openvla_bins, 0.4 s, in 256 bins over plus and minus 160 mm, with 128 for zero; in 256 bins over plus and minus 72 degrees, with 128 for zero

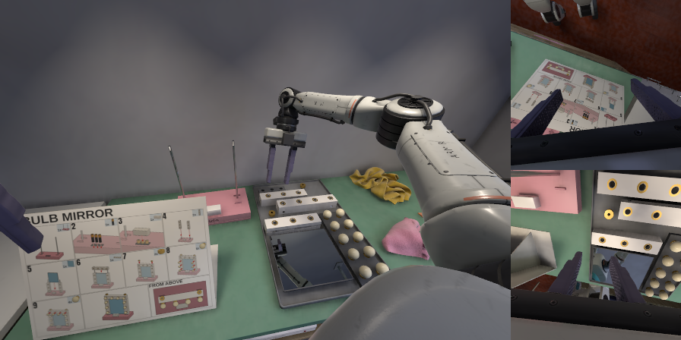R 76 32 604, -13 96 23, 98 10 16, 51. L -329 107 179, 0 84 55, -80 33 -50, 128. Base. Head -37 33. Camera 567, 0 -84 -55

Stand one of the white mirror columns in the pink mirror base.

148 142 140 124 153 143 102 128 128 128 128 128 128 255 128 128 128 128 128
